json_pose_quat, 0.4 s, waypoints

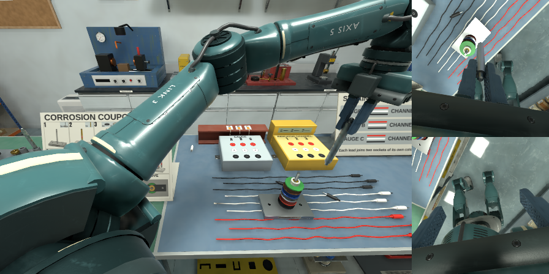R 335 -110 450, 0 0 -100, 0 -100 0, 110. L 539 57 315, -1 1 -100, -29 -96 -1, 13. Base. Head 44 34. Camera 93 62 502, 60 57 -56, 69 -72 0
{"right": {"position": [0.335, -0.110, 0.450], "rotation": [0.000, -1.000, 0.000, 0.000], "gripper": 0.110}, "left": {"position": [0.539, 0.057, 0.315], "rotation": [0.005, -0.989, 0.147, 0.005], "gripper": 0.013}, "base": [0.000, 0.000, 0.000], "head": [0.767, 0.595]}

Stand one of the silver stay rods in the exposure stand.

{"right": {"position": [0.335, -0.110, 0.449]}, "left": {"position": [0.543, 0.062, 0.181], "rotation": [0.005, -0.990, 0.143, 0.005], "gripper": 0.007}}
